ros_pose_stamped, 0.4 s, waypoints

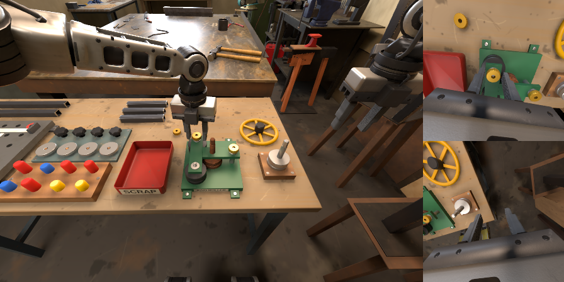R 420 -323 982, 0 0 -100, -10 -99 0, 50. L 485 44 885, 0 0 -100, -13 -99 0, 38. Base. Head 0 46. Camera 121 0 1233, 70 0 -72, 0 -100 0
right_pose: {position: {x: 0.4197, y: -0.3230, z: 0.9816}, orientation: {x: -0.999, y: 0.050, z: 0.000, w: 0.001}}
right_gripper: {position: 0.0499}
left_pose: {position: {x: 0.4853, y: 0.0442, z: 0.8849}, orientation: {x: 0.998, y: -0.064, z: -0.001, w: 0.001}}
left_gripper: {position: 0.0378}
base: {forward: 0.0000, left: 0.0000, turn_left: 0.000}
head: {pan: 0.000, tilt: 0.798}

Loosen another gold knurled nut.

right_pose: {position: {x: 0.4196, y: -0.3228, z: 0.9816}, orientation: {x: -0.999, y: 0.050, z: 0.000, w: 0.000}}
left_pose: {position: {x: 0.4851, y: 0.0450, z: 0.8847}, orientation: {x: 0.859, y: -0.512, z: -0.001, w: 0.001}}
head: {pan: 0.001, tilt: 0.795}
